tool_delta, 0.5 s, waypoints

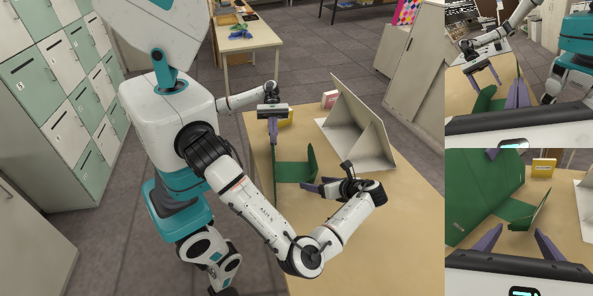R 280 730 602, -33 61 72, 94 13 32, 90. L 141 607 723, -10 42 -90, -99 2 12, 1. Base. Camera 776, -7 65 76, 99 11 0

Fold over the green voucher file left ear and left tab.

R506503508503496488461 L498500501500500500499 B500500500
